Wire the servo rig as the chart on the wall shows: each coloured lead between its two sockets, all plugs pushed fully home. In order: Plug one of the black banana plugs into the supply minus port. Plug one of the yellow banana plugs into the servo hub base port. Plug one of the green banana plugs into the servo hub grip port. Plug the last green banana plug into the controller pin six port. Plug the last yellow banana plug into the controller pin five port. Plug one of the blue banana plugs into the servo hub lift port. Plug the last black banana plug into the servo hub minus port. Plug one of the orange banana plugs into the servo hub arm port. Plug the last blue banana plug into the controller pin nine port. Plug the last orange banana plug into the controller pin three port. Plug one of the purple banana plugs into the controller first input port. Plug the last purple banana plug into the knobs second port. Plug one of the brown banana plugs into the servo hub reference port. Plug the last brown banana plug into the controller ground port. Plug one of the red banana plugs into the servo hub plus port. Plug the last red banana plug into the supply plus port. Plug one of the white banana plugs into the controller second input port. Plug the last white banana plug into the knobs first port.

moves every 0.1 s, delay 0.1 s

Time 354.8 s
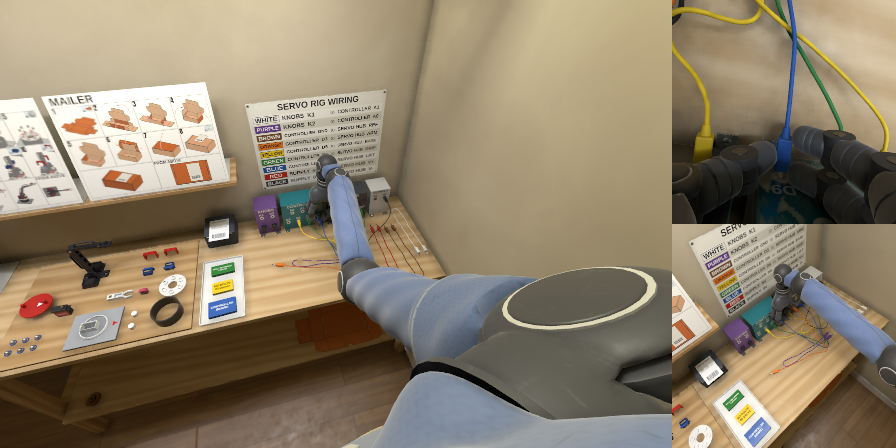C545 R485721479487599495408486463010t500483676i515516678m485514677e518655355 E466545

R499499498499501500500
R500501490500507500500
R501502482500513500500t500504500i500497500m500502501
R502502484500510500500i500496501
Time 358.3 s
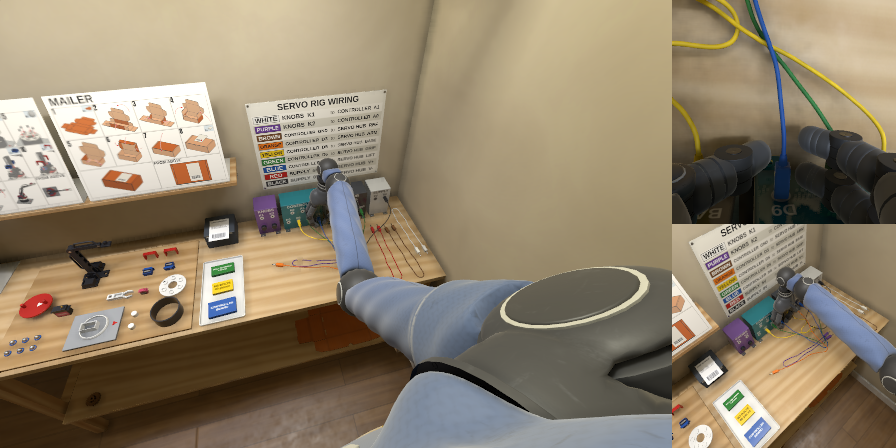C545 R485722475486599497404486475019t500478677i515520678m485520678e517660349 E466545

R502473493
R501477494
R500486496
hold
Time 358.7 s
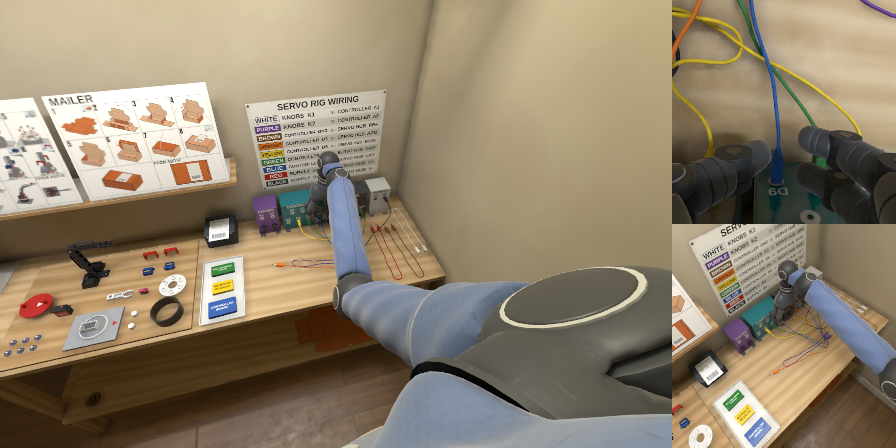C545 R486712473486599497404486475019t500478677i515520678m485520678e515661347 E466545

hold
R500498498
hold
R499498498
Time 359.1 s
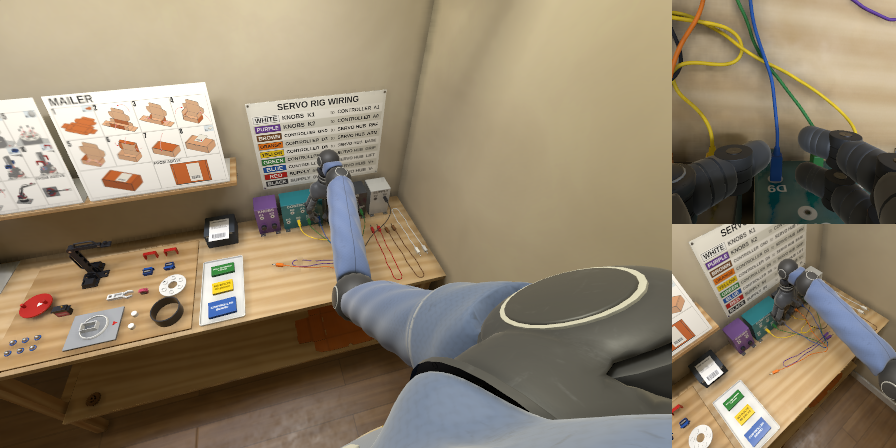C545 R486711472486599497404486475019t500478677i515520678m485520678e514661347 E466545

R497498497501498499500
R493499493501494498500
R489500489501490498500
R485500485502486498500e500505493
